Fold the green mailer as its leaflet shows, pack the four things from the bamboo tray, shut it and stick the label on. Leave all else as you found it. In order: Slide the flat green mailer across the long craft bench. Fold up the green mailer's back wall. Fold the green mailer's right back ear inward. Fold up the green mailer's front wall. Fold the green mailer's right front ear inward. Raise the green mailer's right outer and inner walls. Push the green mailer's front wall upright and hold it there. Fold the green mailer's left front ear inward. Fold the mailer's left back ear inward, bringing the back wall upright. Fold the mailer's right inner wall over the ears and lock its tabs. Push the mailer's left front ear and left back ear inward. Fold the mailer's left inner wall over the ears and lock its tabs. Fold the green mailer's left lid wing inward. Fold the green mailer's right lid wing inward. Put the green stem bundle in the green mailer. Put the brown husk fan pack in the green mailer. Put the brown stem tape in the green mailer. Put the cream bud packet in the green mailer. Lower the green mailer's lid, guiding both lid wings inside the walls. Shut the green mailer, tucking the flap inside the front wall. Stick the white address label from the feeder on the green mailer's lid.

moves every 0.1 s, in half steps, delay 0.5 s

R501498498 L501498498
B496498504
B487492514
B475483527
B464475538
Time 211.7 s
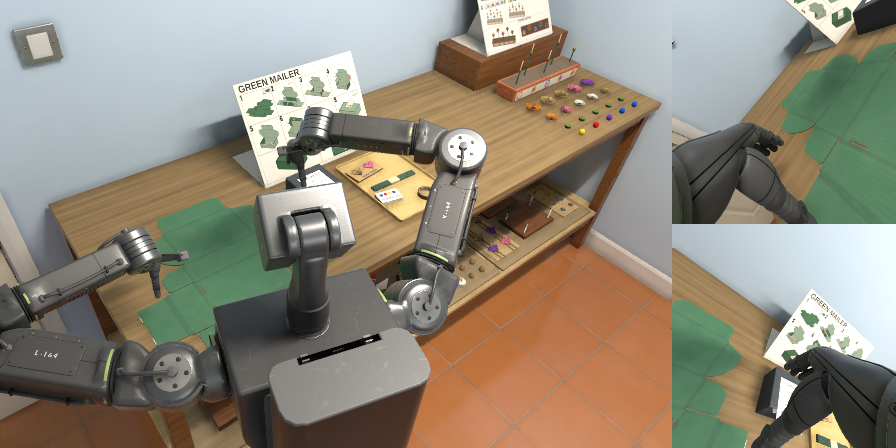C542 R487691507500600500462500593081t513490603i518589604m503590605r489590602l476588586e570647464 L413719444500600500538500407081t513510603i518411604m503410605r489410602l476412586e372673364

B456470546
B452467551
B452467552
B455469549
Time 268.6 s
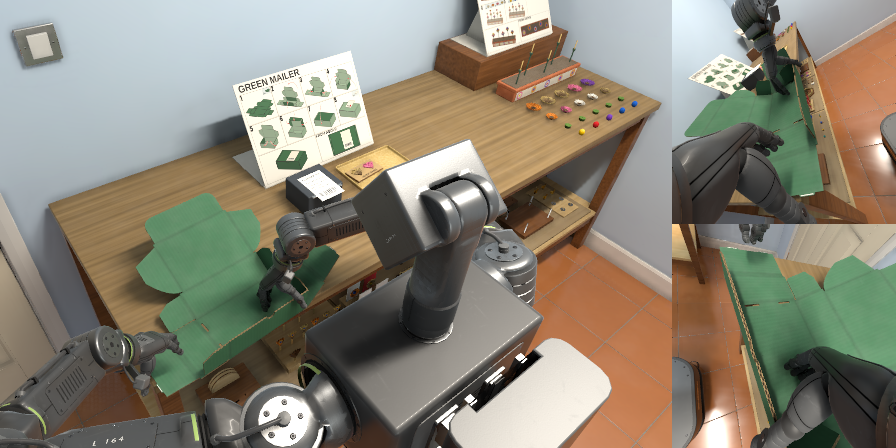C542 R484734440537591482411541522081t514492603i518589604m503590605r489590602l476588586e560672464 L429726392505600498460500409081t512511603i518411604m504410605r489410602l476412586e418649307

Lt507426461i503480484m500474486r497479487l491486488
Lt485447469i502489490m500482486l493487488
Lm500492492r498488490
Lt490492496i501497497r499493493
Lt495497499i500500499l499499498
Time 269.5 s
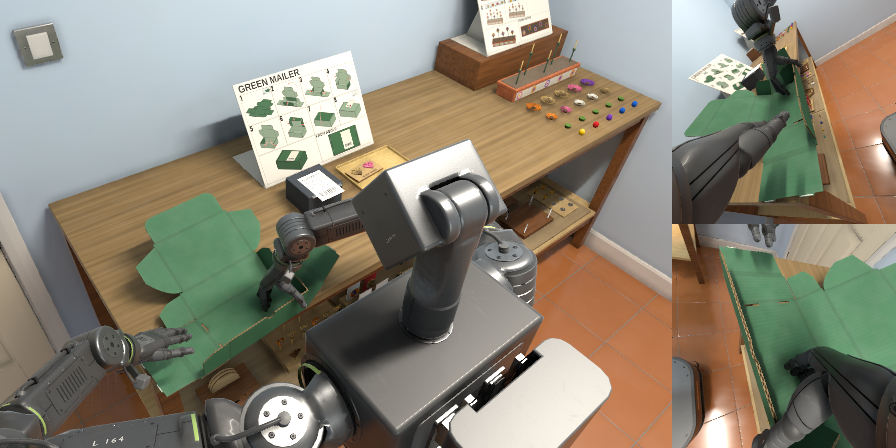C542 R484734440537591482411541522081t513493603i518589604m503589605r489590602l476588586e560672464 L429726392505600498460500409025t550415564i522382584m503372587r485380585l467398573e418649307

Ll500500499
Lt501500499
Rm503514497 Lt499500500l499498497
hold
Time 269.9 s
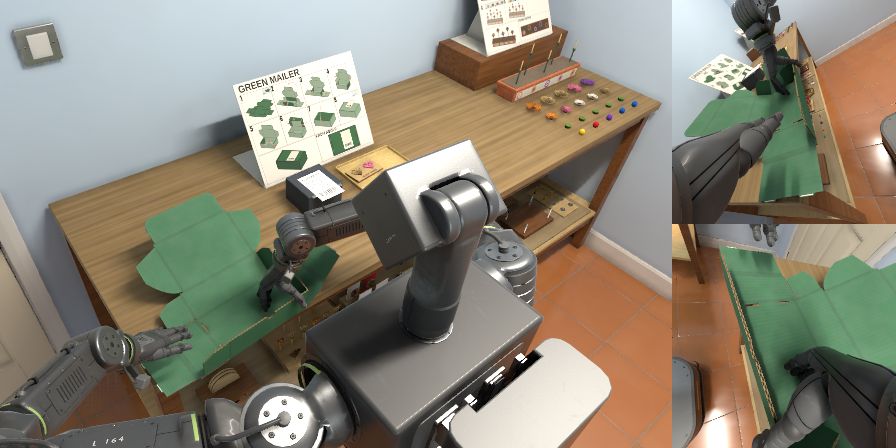C542 R484734440537591482411541522081t513493603i518589604m503589605r489590602l476588586e560672464 L429726392505600498460500409025t547413563i522380582m503371586r486382587l467399574e418649307

Rt497501500
hold
hold
hold
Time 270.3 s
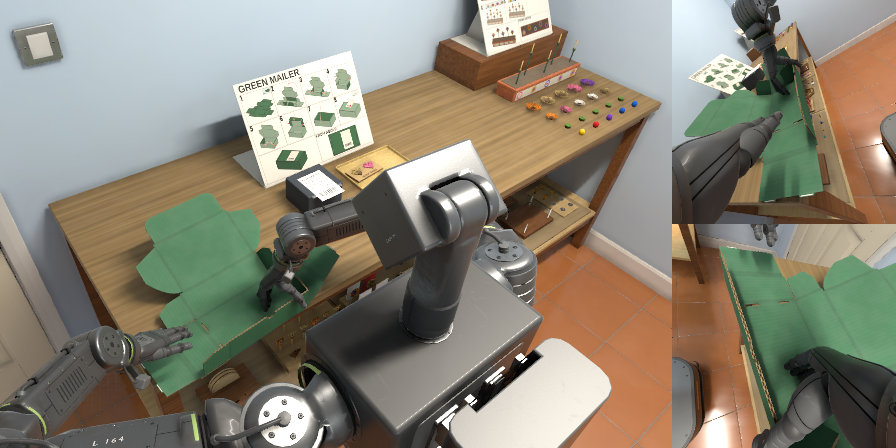C542 R484734440537591483411541522081t513493603i518589604m503589605r489590602l476588586e560672464 L429726392505600498460500409025t547413562i522380581m503371586r486381585l467400576e418649307

hold
hold
hold
Lr500501500
Lr499498497
hold
Rm503514498
hold
Lr500497496
Ll500498497
hold
hold
Rm503515498
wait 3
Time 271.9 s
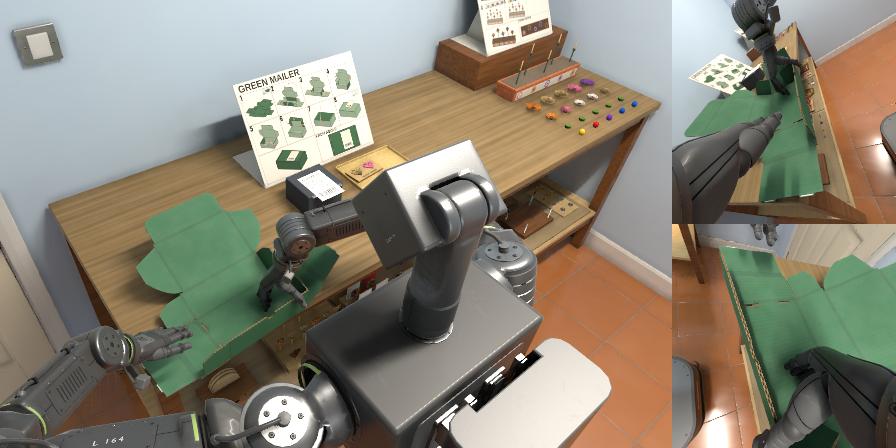C542 R484734440537591483411540522081t513493603i518589604m503589606r489590602l476588586e560672464 L429726392505600498460500409025t546413563i522380581m503371586r485381585l467399574e418649307

Rt498501500
Rm503515496
Lr500501500
Lr500498497
Lr500497496
Rt499501500
Rm502515497
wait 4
Ll500498498
hold
Ll499498498
Rm502515498 Ll499498498
Lr500501500
Lr500498497
Ll500501500
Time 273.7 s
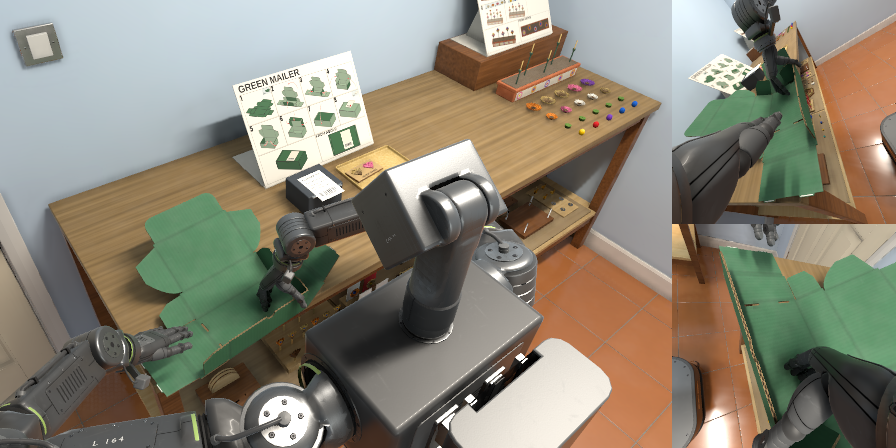C542 R484734440538591482411541522081t513493603i518589604m503590605r489590602l476588586e560672464 L429726392505600498460500409025t546413563i522380581m503371586r486381585l467398573e418649307

Ll500501501
Rm503515497
hold
hold
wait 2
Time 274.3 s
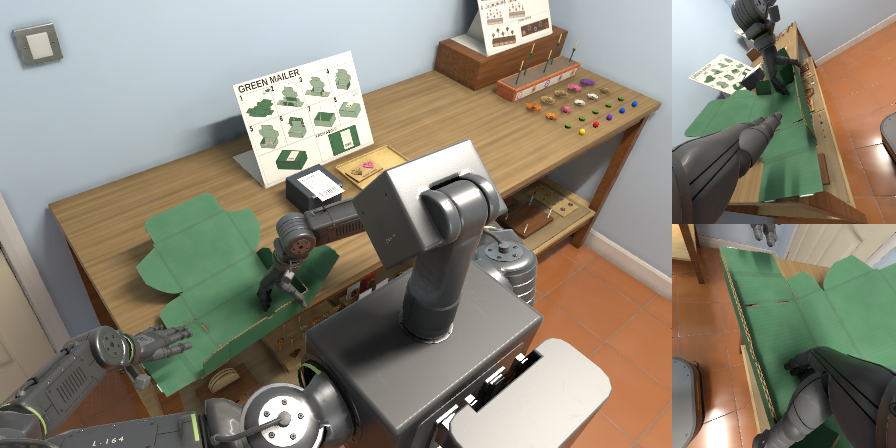C542 R484734440537591482411541522081t513493603i518589604m503589606r489590602l476588586e560672464 L429726392505600498460500409025t546413563i522380581m503371586r486381586l466396571e418649307

hold
Rm503515496
hold
hold
hold
Rm502515497
hold
hold
hold
Rm502515498
hold
hold
hold
Lr500501500
Lr499498497
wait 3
Lr500497496
hold
Rm503515497
hold
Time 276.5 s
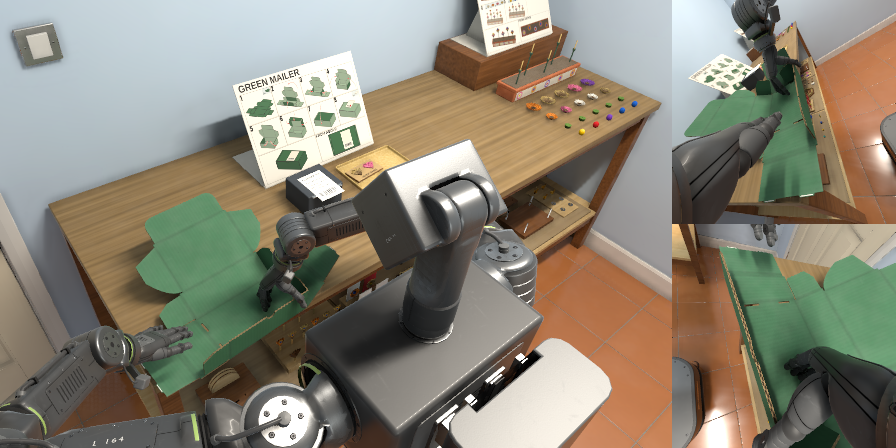C542 R484734440537591482411541522081t513493603i518589604m503590605r489590602l476588586e560672464 L429726392505600498460500409025t546413563i522380581m503371586r485381585l466396571e418649307

L505512487501496498500
R507518498495496492500e495508496 L517538455503486497500e515532448
R509518499496494492500 L527560427505476493500e528546423
R509518499496492492500 L531568416505472493500e535546415
R509518499495492492500 L531558426505474493500e532532429
Rm502515497 L534544447502480494500
L541528468502484494500r500501500
L556514486500486494500r500498497
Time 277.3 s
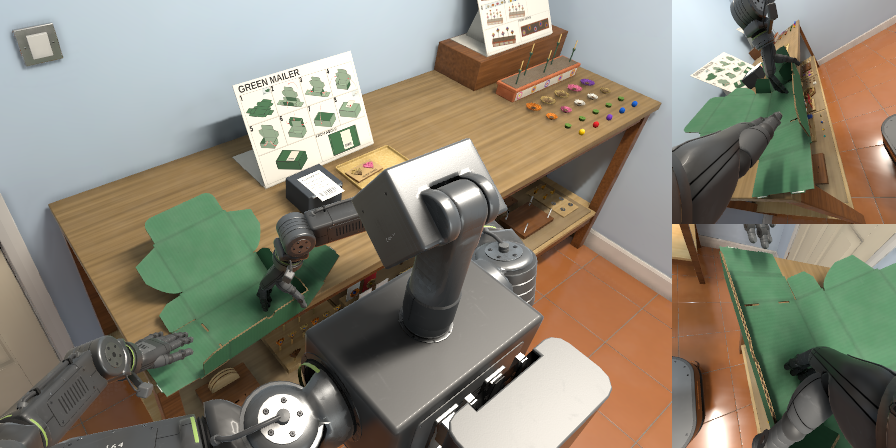C542 R484734440538591483411541521081t514493603i518589604m504590605r489590602l476588586e560672464 L432731386506600500466502406025t546413563i522380581m503371586r485381585l466396571e420653300

L556506499498492493500r500497496
L539502514499502491500
Rt497501500 L510502531500512489500
L476504553498524489500e475512557
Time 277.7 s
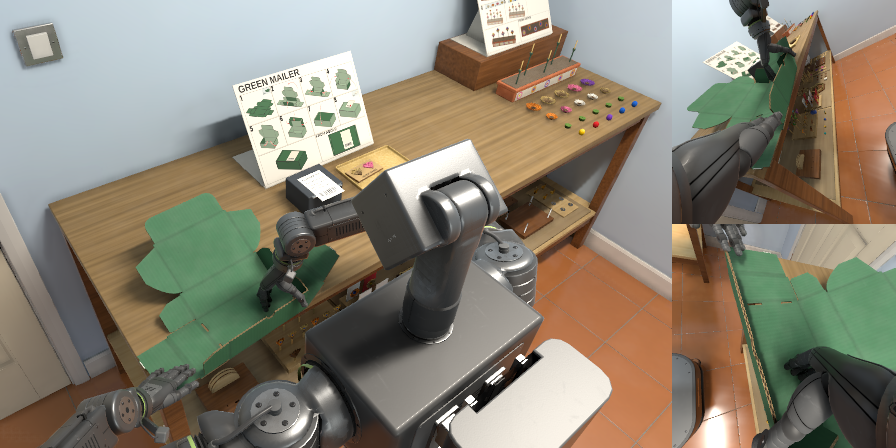C542 R485734440538591484411541519081t514493603i518589604m503590605r489590602l476588586e560672464 L437740375510599503479505402025t546413563i522380581m503371586r485381586l466396571e424657290

Rm503514498 L459502570498530489500m503499499e470516576
L455498582497530490500m503499499
L464492587495528492500
Rm503514497 L479488586488526493500m501500500
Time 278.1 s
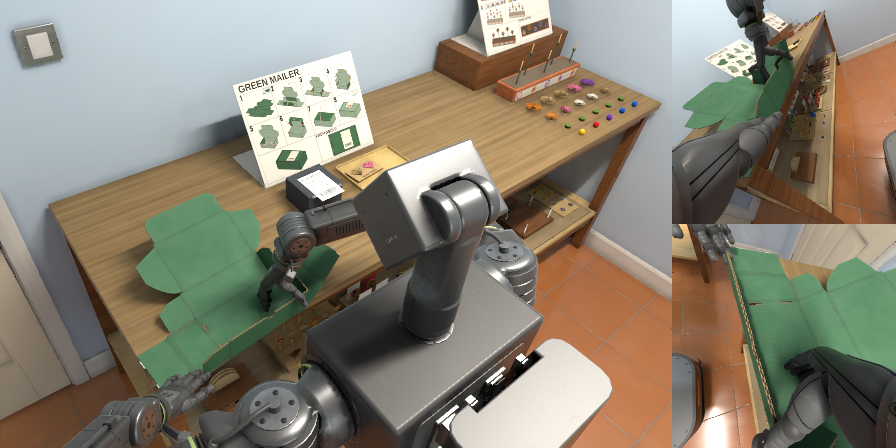C542 R485734440538591484411541518081t514493603i518589604m503590605r489590602l476588586e560672464 L444741376514599503481506402024t546413563i522380581m499372586r486381585l466396571e423658292

Rm503514497 L497486584481524493500
L517482575473522492500m502501502
Rm503514497 L532478563469520493500i498498498r500501500
L543476550466520494500i498498498m502501502r500498497
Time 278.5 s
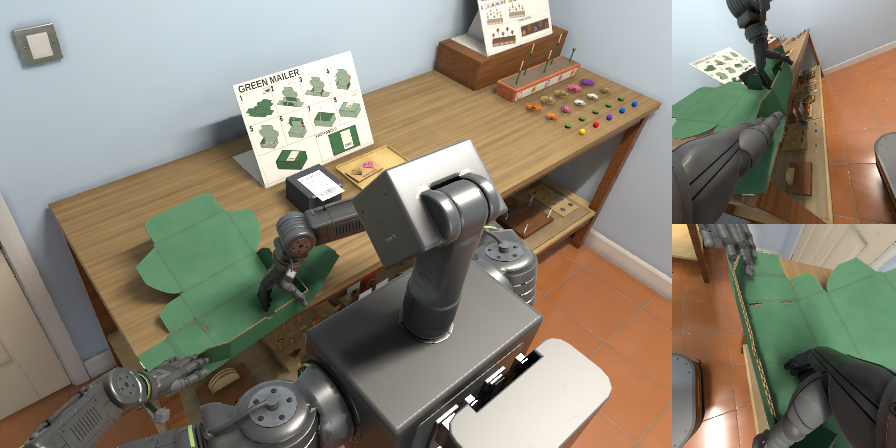C542 R484734440538591484411541518081t513493603i518589604m503590605r489590602l476588586e560672464 L438741386520598499466506406025t546413563i523380582m503371585r486381585l466396571e419660302

L553472536463518497500i499498498m501500499e503476597
L565470520461514501500i500498498m500499498e506470583
L561472508466510505500m499500499e507468569
L542482501478506503500i502499498
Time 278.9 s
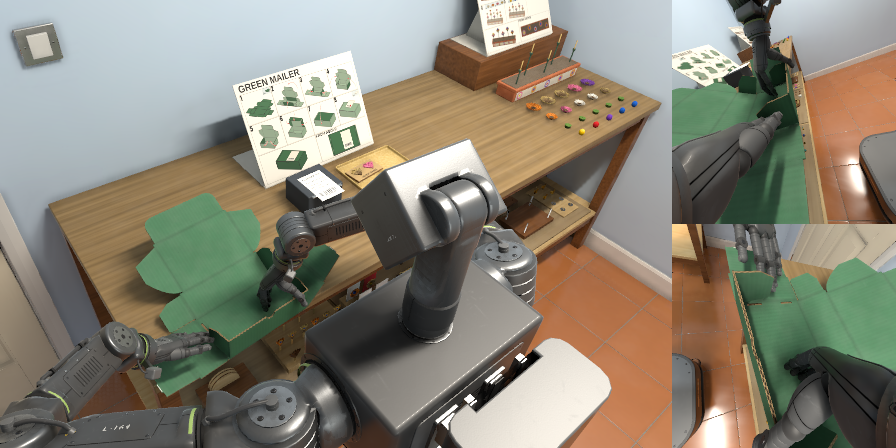C542 R484734440538591484411541518081t513493603i518589604m504590606r489590602l476588586e560672464 L439738400524595481452495413025t546413563i522381583m503370585r486381586l466396571e416662324

L514490497495502502500i502498498
Rm502513497 L489490496513498505500i502499499
L470488493527494508500i502500500
L462486493533492510500i502502502
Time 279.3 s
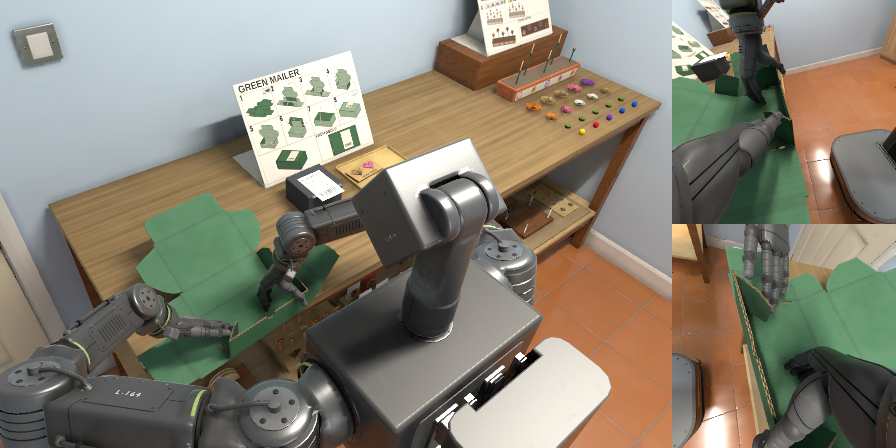C542 R484734440538591484411541518081t513493603i518589604m504590605r489590602l476588586e560672464 L448733404523589462444480419026t546413563i521379581m504371585r486381586l466396571e416659336

L455488490534492511500
L445488488534494512500
L435488487533494514500
R505518498m502512498 L429488485533494514500i499500500
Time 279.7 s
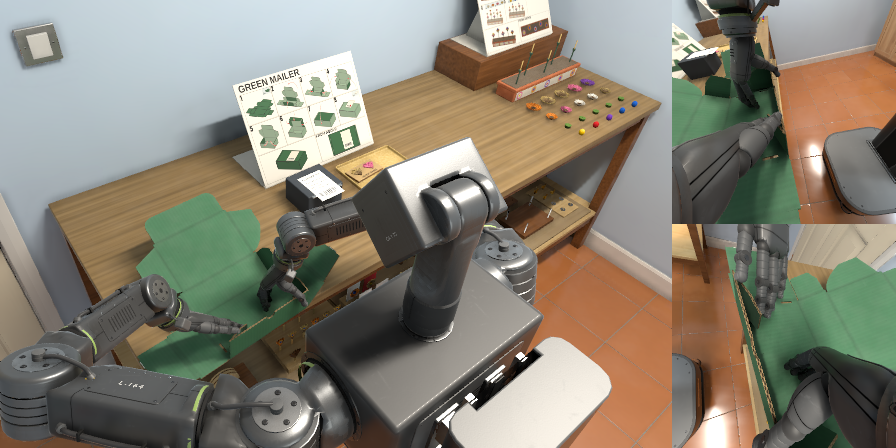C542 R485734440538591484411541518081t513493603i518589604m504590605r489590602l476588586e560672464 L450731404520589460445477420026t546413563i522377579m503371585r486381585l466396571e416656339

L419498487531496514500e504502442
L404518495529496515500
L389536502524496515500
L383546504522496515500
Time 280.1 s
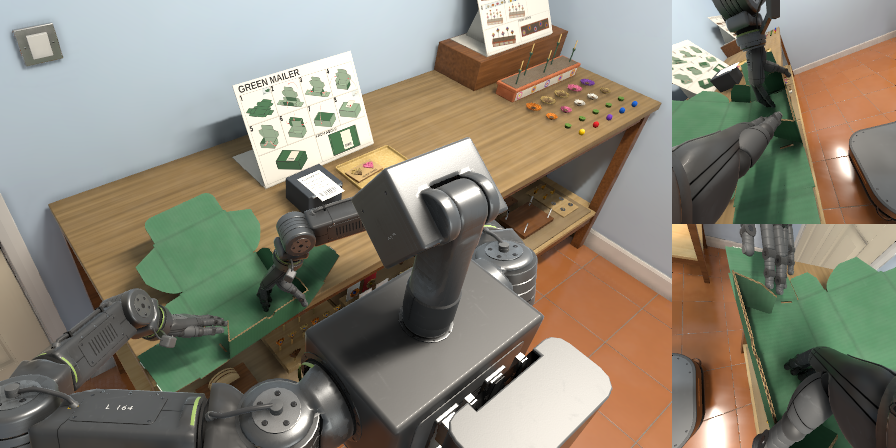C542 R485734440538591484411541518081t513493603i518589604m504590605r489590602l476588586e560672464 L441729403515597480449490414025t546413563i523379581m503371585r486381585l466396571e415655327

L394546506519498513500
R507518498 L414542509515498512500
R507518498496498494500 L435542521512498509500
Rm502512499 L453546536510500508500
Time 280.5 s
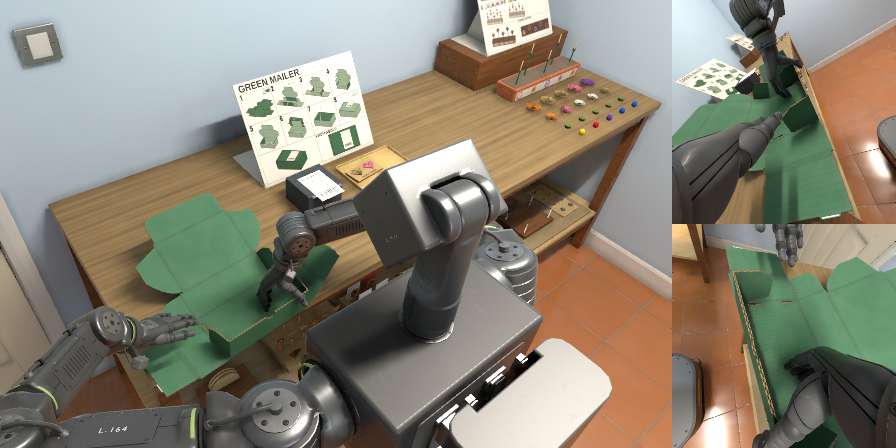C542 R484734440539591484411541518081t513493603i518589604m503590605r489590602l476588586e560672464 L424731402507600500452503412025t546413563i522379581m503371585r486381585l466396571e416657316

L468550546507500505500
L483544547508500503500r500501500
L502534546507500498500r499498497
Rm502513498 L524524545511502493500e508530535
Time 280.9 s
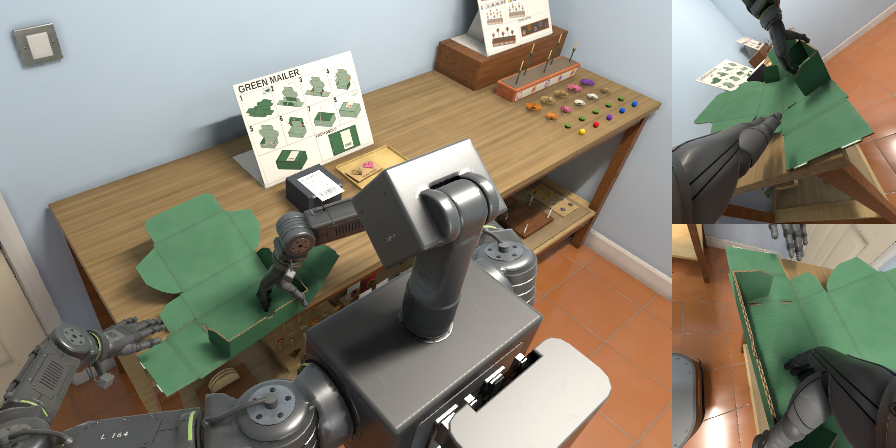C542 R484734440538591484411541518081t513493603i518589604m503590605r489590602l476588586e560672464 L408738403500600510453509412025t546413563i522379581m503371585r486381585l466396571e417664318

L538512535512504490500e505518521
L541496521512504490500e502506501
L541478504509502493500r500497496e499498480
L543464492508500495500i501500500e497488463
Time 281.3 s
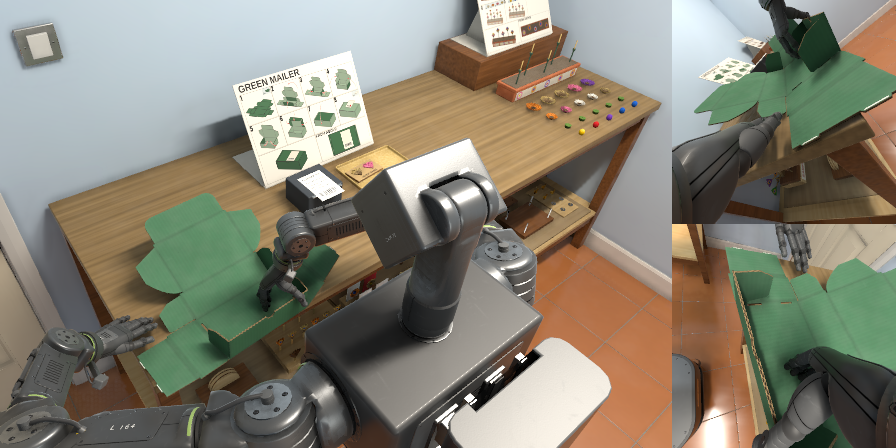C542 R484734440538591484410541518081t513493603i518589604m503589605r489590602l476588586e560672464 L403745410499599514453512413025t546413563i522379581m503371585r486382587l466396571e417669325

L548456492506498500500e494472457
L555452501503492510500
L562456516500490517500i501499499
Rt498501500 L564468530498494523500
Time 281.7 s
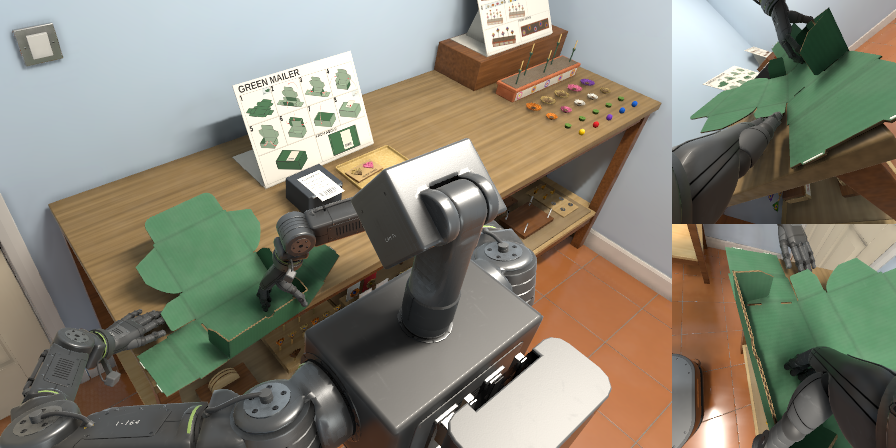C542 R484734440538591484410541518081t513493603i518589604m503589605r489590602l476588586e560672464 L410746415505598521452520415025t546413563i522380582m503371585r485381585l466396571e418673328

Rm502514497 L558484540499502525500
L552502549500506528500e496422592
Re495510496 L551516553507510528500m502499499r500501500e509402631
L535524549514506533500m502499500r500498497e521414640
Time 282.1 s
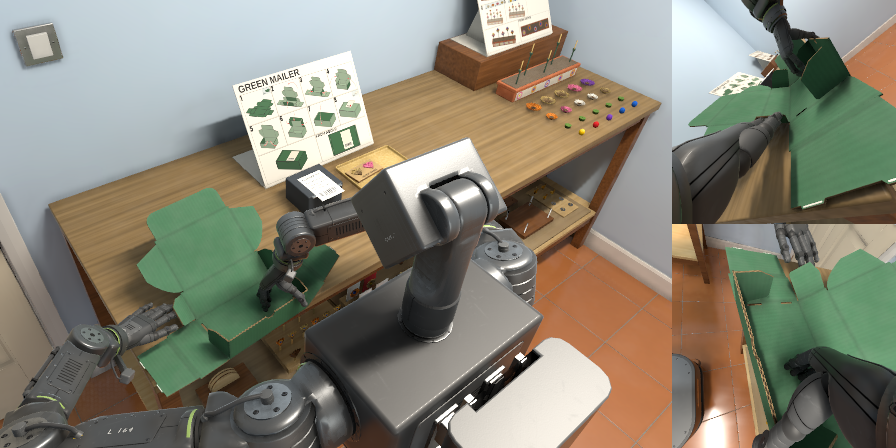C542 R484734440538591484410541518081t513493603i518589604m503589605r489590602l476588586e560672464 L418738415500597523454520413024t546413563i522381583m503371585r485381585l466396571e417666322

L514526537515502535500e522452602
L498522518e513488547
Rt498501500 L495512507503498510500m501502502
L502502505500502487500
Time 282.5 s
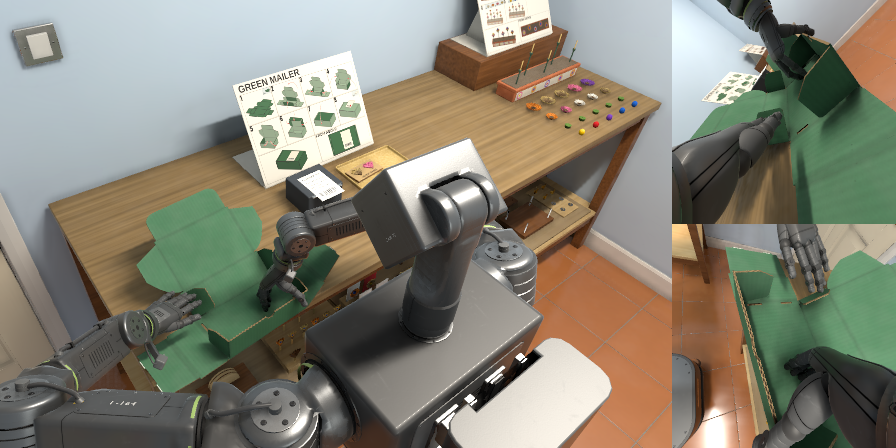C542 R484734440538591484410541518081t513493603i518589604m503590605r489590602l476588586e560672464 L428738423485596524450514414025t546413563i523379581m503372586r485381586l466396571e416653336

L506496507500504470500
L504492506501506462500m500499499
L501490503502506460500
L499488502502506460500m499499498
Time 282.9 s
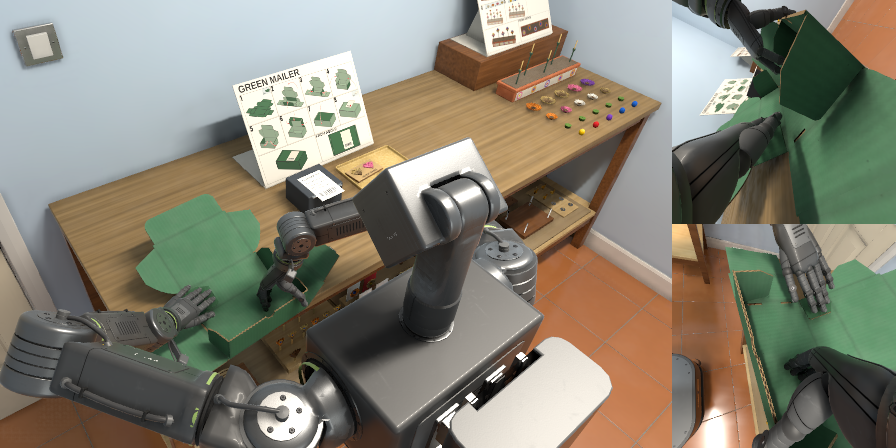C542 R484734440538591484410541518081t513493603i518589604m504590605r489590602l476588586e560672464 L429740428472591531448512416025t546413563i523379581m504370585r486381586l466396571e418647347

Rm501513498 L503488503503506458500m499499498
L504486506503506458500
L504486506503506458500m499500500
L506484507503506458500m500501501r500497496e517554495
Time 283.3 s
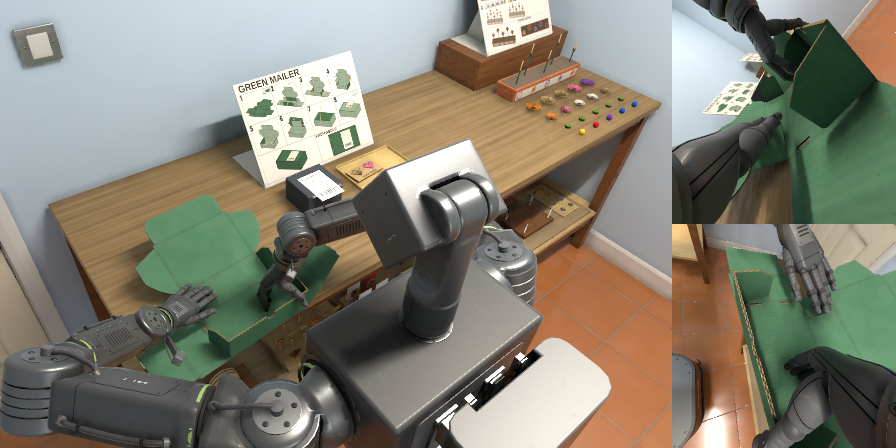C542 R484734440538591484410541518081t513493603i518589604m504590605r489590602l476588586e560672464 L431740429491594531448522417025t546413563i523379581m505371586r486381585l466396571e416661337

L507484505503506458500e519554501
L507482505503504458500e519552505
L507484505503504463500r500501500e518544509
L503490503503502475500r499498497
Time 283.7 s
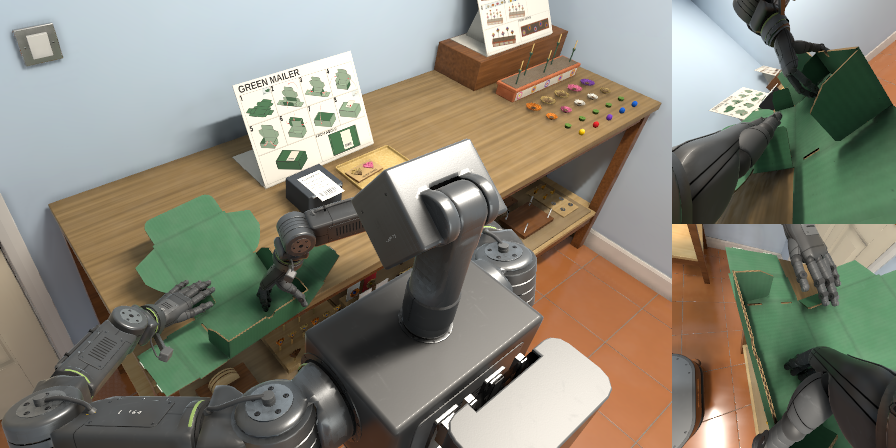C542 R484734440538591484410541518081t513493603i518589604m503590605r489590602l476588586e560672464 L433737430515594532452535419026t546413563i523379581m504370584r486381585l466396571e418672332

hold
hold
Lr500497496
hold
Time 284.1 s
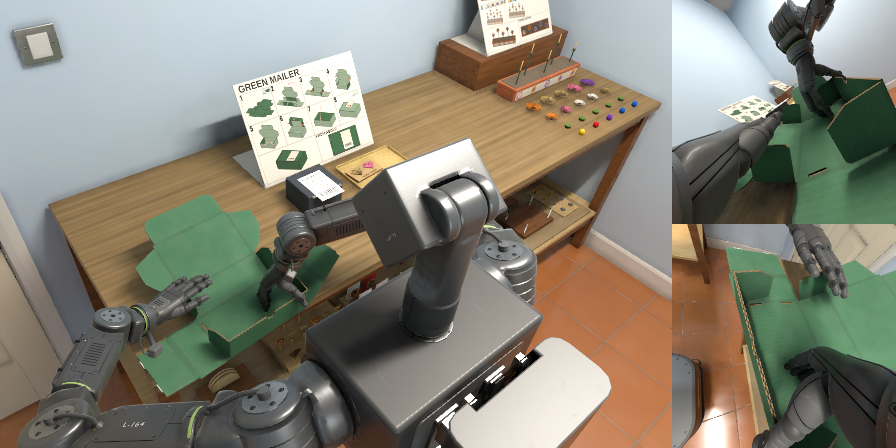C542 R484734440538591484410541518081t513493603i518589604m503590605r489590602l476588586e560672464 L435734430537587533460547421025t546413563i523379581m504371585r486381585l466396571e421681333

hold
hold
L501502503
L503504503
hold
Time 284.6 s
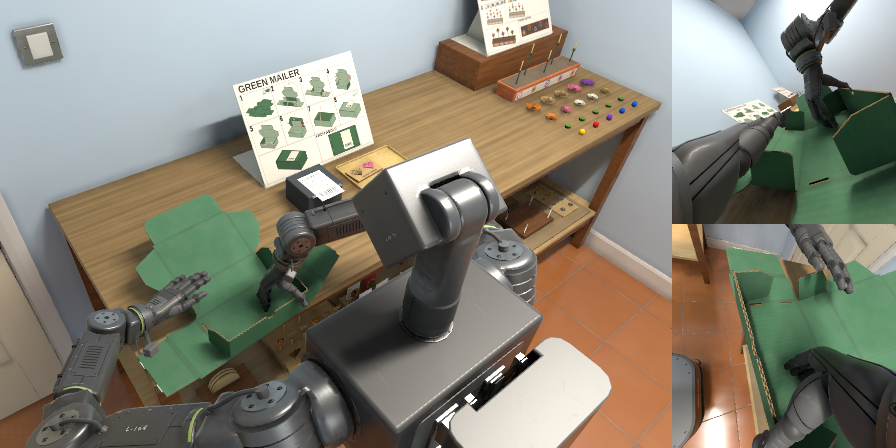C542 R484734440538591484410541518081t513493603i518589604m503590605r489590602l476588586e560672464 L435733431542584533462550422025t546413563i523379581m504371585r486381585l466396571e422682333

L501502503
hold
Rt497501500
hold
Rm502514497
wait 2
Lr500501500
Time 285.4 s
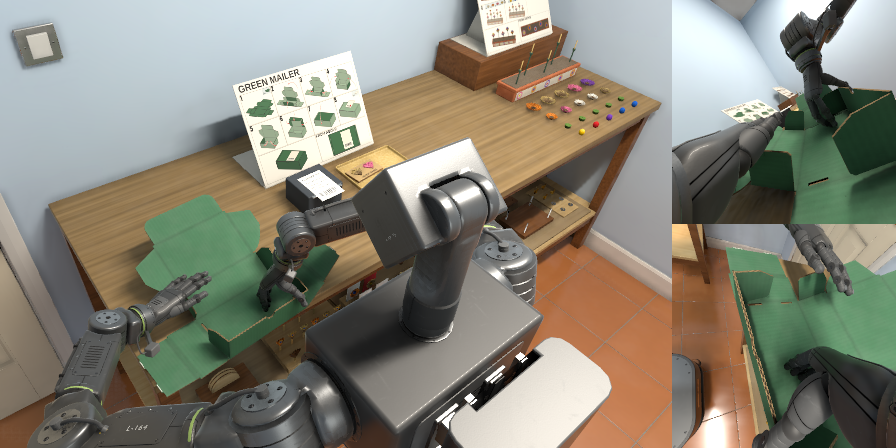C542 R484734440538591484410541518081t513493603i518589604m503590605r489590602l476588586e560672464 L435734431542585533462549422025t546413563i523379581m504371585r486381585l466396571e422683333

Rt498501500 Lr500498497
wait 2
Rm502514498 L502504505496500488500
L504510508494498475500e517532517
L505512510493496466500e524542522
L504514512494494464500e528546521
L504512512494494464500e528542523
L505512510495494466500e528540521
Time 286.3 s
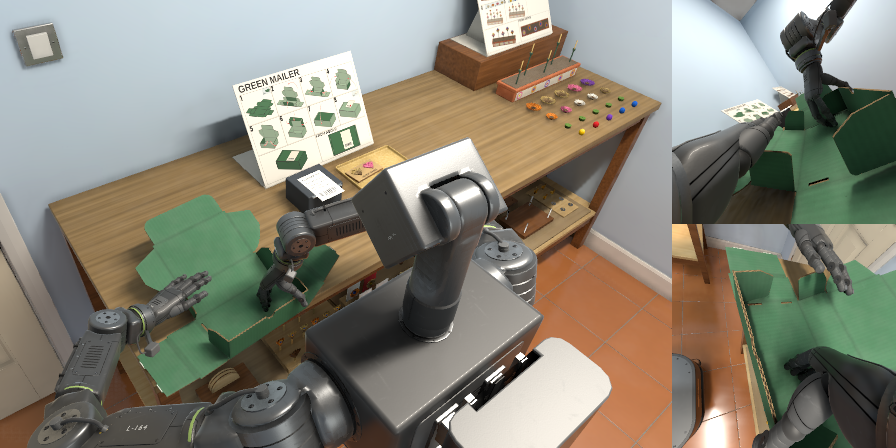C542 R484734440538591484410541518081t513493603i518589604m503590605r489590602l476588586e560672464 L435734431542584533462550422025t546413563i523379581m504371585r486381586l466396571e422683333

L510518502496496477500e525536507
L516522491e521532490
L521518482504498501500e513526471
L524510475507500511500e507518458
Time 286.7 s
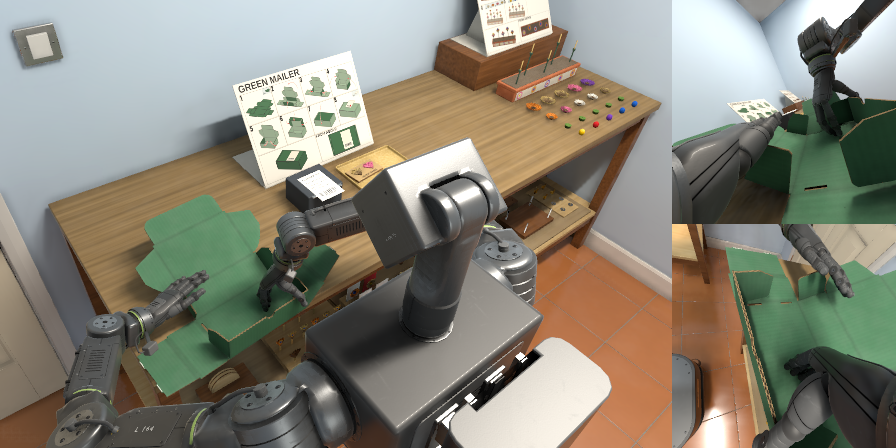C542 R484734440538591484410541518081t513493603i518589604m503590605r489590602l476588586e560672464 L436735433557576531474553419025t546413563i523379581m504371585r486381585l466396571e425688337

L527508472509500516500r500499498e505514451
L528510470510500519500i499501501m500500501e504514448
L530512471510500519500r500503502l500501501
L531516469510500519500r500501500
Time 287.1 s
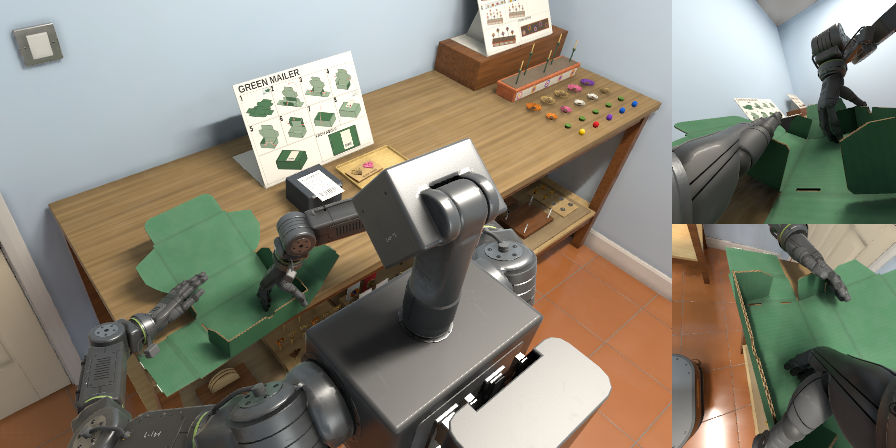C542 R484734440538591484410540518081t513493603i518589604m503590605r489590602l476588586e560672464 L438737433565569531482554418025t546413563i523379581m504371585r485380584l466396571e430695338

L531520469510502514500r500503502
Rm501513497 L531522469507502511500m500500499r500501499
L531524469504500508500i500499499r500503502l498502503
L529526472502500507500m500500499r500500498l497503503
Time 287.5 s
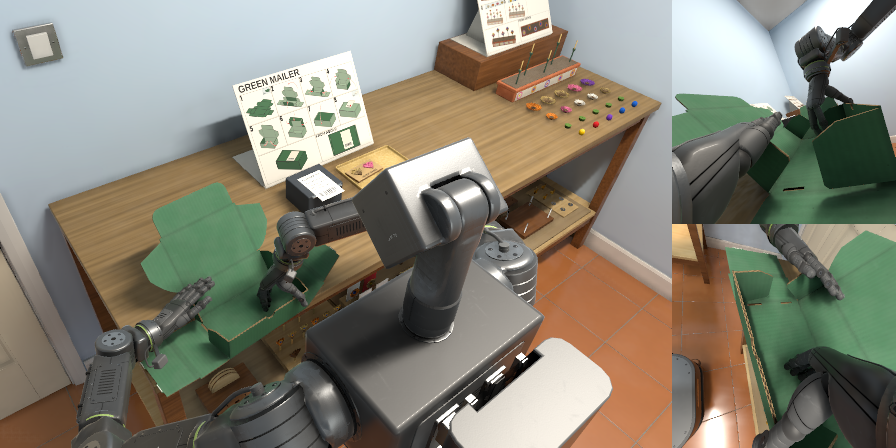C542 R484734440538591484410540518081t513493603i518589604m503590605r489590602l476588586e560672464 L442737428558573536477557421025t546413563i523380581m504371585r485377581l467396570e430697331

L518530481506500513500r500500497
L505532493512500519500r500498495
L500532500509500516500t499500500r500499498l497506507
Rt498501500m502512498 Lt501501501
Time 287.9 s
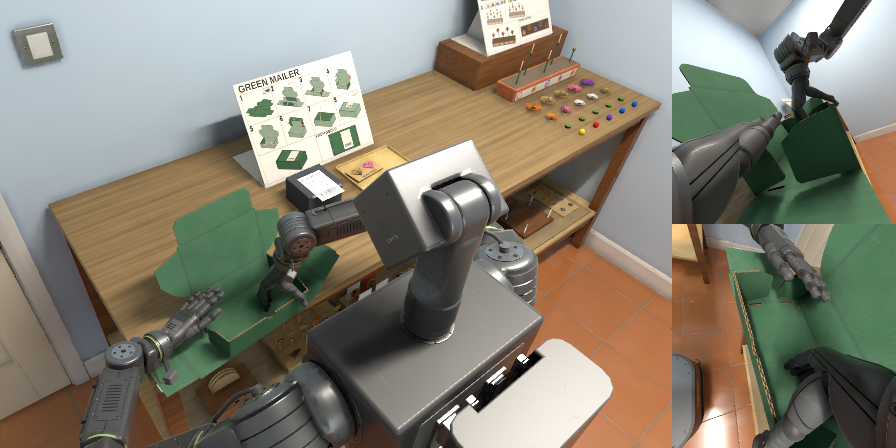C542 R485734440538591484410540518081t513493603i518589604m503590605r489590602l476588586e560672464 L446738423551576541471560426024t546413563i522380582m504371586r485378582l469395569e431698322

Lt504502502r500500501l498505506
Rt501498501 Lt507503503l498506506
Rt501496501m501512498 Lt509504503l498506506
Ll498506506
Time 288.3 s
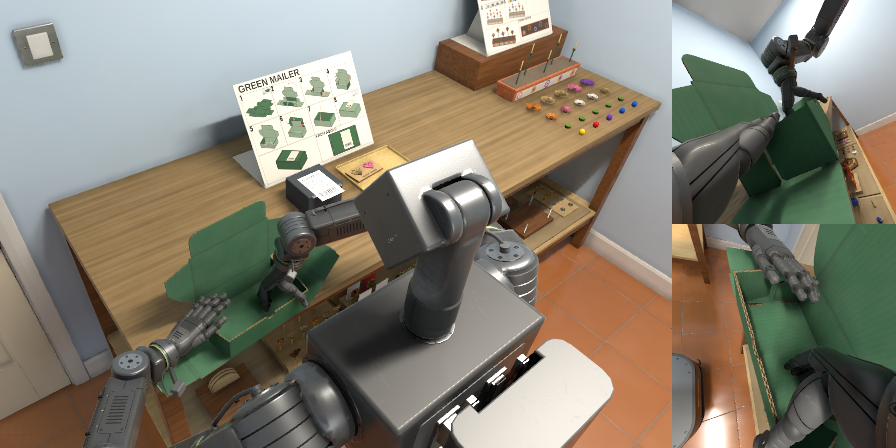C542 R485734440538591484410541518081t512493603i518589604m503591605r489590602l476588586e560672464 L448740421543577547465562430023t542411561i522379581m504371585r485379581l467394568e432699317

Rt501498500 Lt510506503l499507506
Lt510506503l499507507
R504508499496498494500t501502501m501511499 Lt512507504l499506505
R504494501497496497500 Lt512507504l499505504
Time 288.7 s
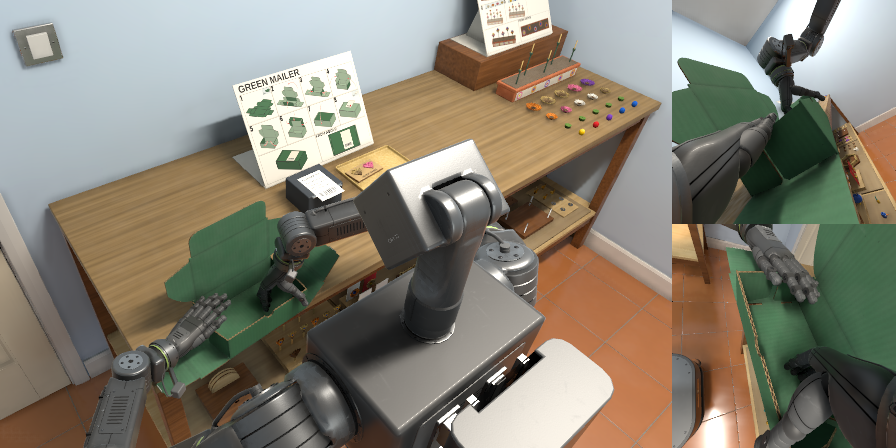C542 R485734440538591484410540518081t511492603i518589604m504590605r489590602l476588586e560673464 L447740421541578548463562430022t540409560i522379581m504371585r485378581l466394568e432699317

R508478501500496506500 L510524497t512507505l499504503
R516462497503498520500 Lt512508505l500506506
R529444498506498530500m500498500 Lt514509505
R544434503505494534500m499491501e593474513 Lr500501501
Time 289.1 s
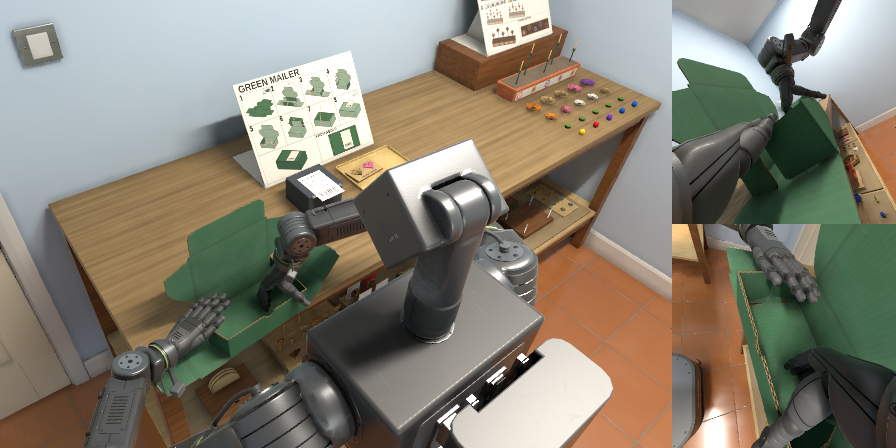C542 R485734440538591484410540518081t513488603i518589604m504590605r489590602l476588586e560672464 L447741421542578547464562430022t541410560i522379581m504371585r485378581l466397570e432699317

R550430514504488536500t500499500m499490501e602470507 Lt513508503
R551430525504482536500t500501500i500498501m499493501e606464503 Lt511507503r500500501l500505507
R554430539504476529500t500506501i500491501m500491500r500494500l500496502e606462496 L511524498t511507502
R559430554507468522500t500512501i500486501m500487500r500488500l500491504 L515524501
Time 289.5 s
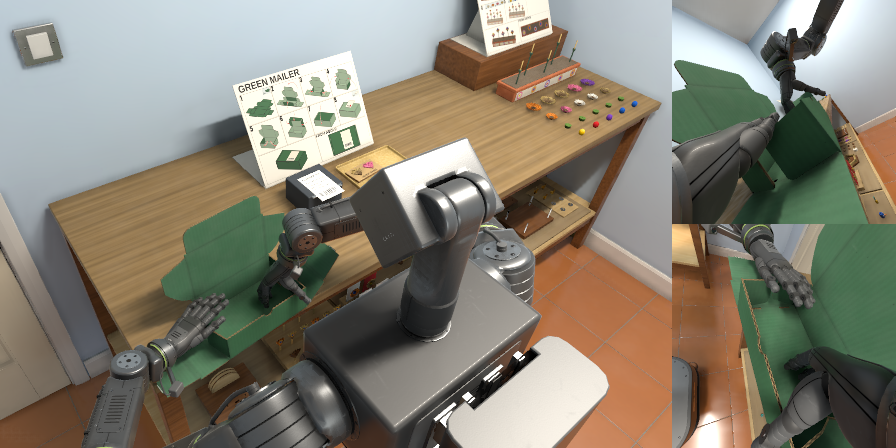C542 R486729440529595486407531517081t513490603i518589604m504600604r489590602l476588586e567671465 L446741421542578546464561430024t544412563i522379581m504371585r485378581l466397570e432699317

R563438566507466515500t500512501i500488500m500488500r500489500 L516524502r500500499
R565452573507466515500i500496499m500489500r500489500l500495503 L518526504t509506502r500500499
R570474581505470517500i500497500m500495500r500495500l501494502 L518526504r499500500l499507507
R578492590501472520500t500506499i500503501m500510501r500506501l500505498 Lt510506502r499500500
